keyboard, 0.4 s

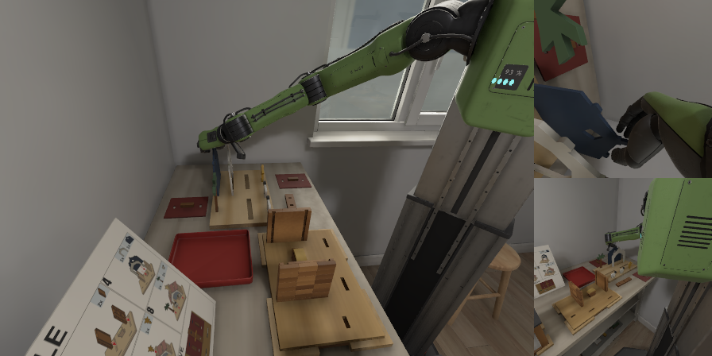R -189 355 835, -7 55 83, -99 7 -13, 25, tips 15 27 125, 24 67 125, 6 67 126, -10 40 66. Base. Camera 536, 2 50 87, 100 -4 0

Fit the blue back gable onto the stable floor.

> d1 f12 k1 x1
